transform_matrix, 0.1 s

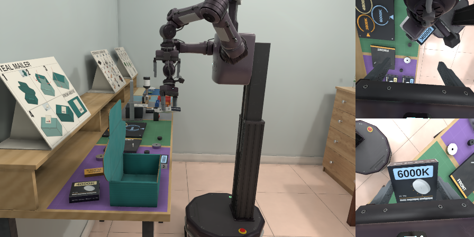R 384 139 145, -3 32 -95, 60 76 24, 88. L 400 201 332, 0 -1 -100, -100 0 0, 102. Base. Camera 370 1581 504, -2 -96 -28, -100 1 3
right matrix: -0.799 0.600 -0.032 0.384 0.561 0.763 0.321 0.139 0.217 0.239 -0.946 0.145; gripper: 0.088
left matrix: 0.002 -1.000 0.002 0.400 -1.000 -0.002 -0.007 0.201 0.007 -0.002 -1.000 0.332; gripper: 0.102
base: 0.000 0.000 0.000

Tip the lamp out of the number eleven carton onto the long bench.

right matrix: -0.614 0.788 -0.032 0.416 0.757 0.600 0.258 0.132 0.223 0.134 -0.966 0.140; gripper: 0.083
left matrix: 0.001 -1.000 0.001 0.401 -1.000 -0.001 -0.009 0.200 0.009 -0.001 -1.000 0.332
